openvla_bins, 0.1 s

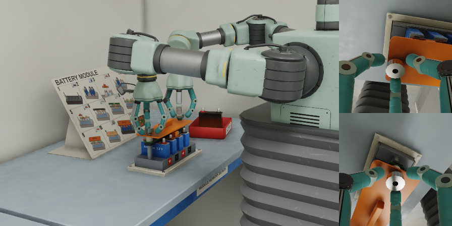R 36 5 1681, 2 97 23, 82 11 -56, 38, tips 0 -27 146, 23 14 146, -23 14 146. L -62 48 1515, 3 97 23, -15 -22 96, 37, tips 0 26 146, 23 -13 147, -23 -13 146. Base. Camera 1392, -2 -97 -23

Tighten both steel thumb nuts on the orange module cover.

128 128 128 127 88 119 68 128 128 128 128 128 128 128 128 128 128 128 128 127 88 119 67 128 128 128 128 128 128 128 128 128 128 128 128
